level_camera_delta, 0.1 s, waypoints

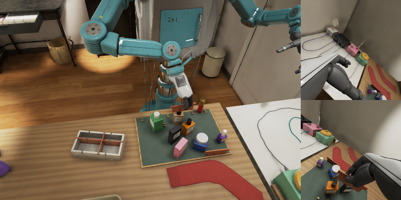R 151 595 525, 23 97 1, 16 -3 -99, 0, tips 15 40 124, 21 52 125, 3 53 124. L 586 494 683, -73 41 -55, -69 -44 58, 96, tips 15 12 123, 21 -106 124, 4 -106 125. Base. Camera 802, 0 74 68, 100 0 0

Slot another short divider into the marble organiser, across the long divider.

R473507494500518500501t506529486i497479489m501489494 L500500500 B500499500
